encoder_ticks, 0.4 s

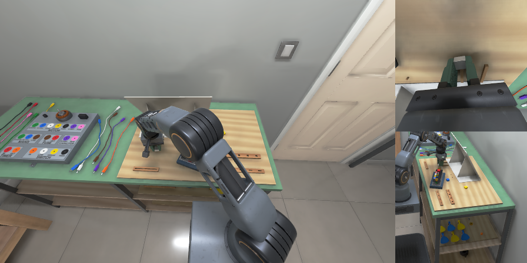R joints -47 45 81 0 53 38, 427 394 37, 0 0 -100, -16 99 0, 20. Torso joints 437. Base. Head 2 50. Camera 17 170 661, 64 2 -77, 4 -100 0
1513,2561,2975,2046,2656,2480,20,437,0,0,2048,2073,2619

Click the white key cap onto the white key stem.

1533,2446,3062,2046,2684,2774,0,437,0,0,2048,2073,2618
